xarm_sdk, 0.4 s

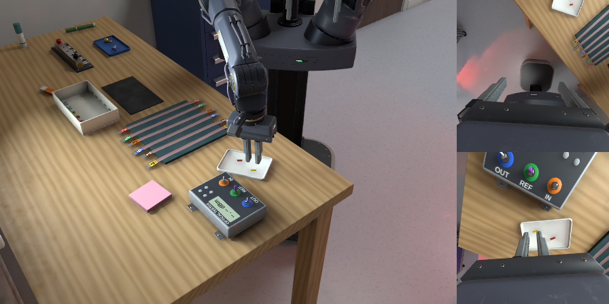R 667 -22 858, 0 5 -100, -17 -98 -5, 15. L 368 85 1111, 0 0 -100, 0 -100 0, 110. Camera 1536 107 1597, -75 -17 -63, -20 98 -3
right.set_servo_cartesian([667.0, -22.2, 858.4, -177.1, 0.7, -9.7])
right.set_gripper_position(117)
left.set_servo_cartesian([367.7, 84.6, 1111.1, 180.0, 0.1, 0.0])
left.set_gripper_position(850)

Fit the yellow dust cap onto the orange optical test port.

right.set_servo_cartesian([667.3, -21.3, 856.6, -170.8, -2.0, 18.2])
left.set_servo_cartesian([367.9, 84.6, 1111.1, 180.0, 0.1, 0.0])
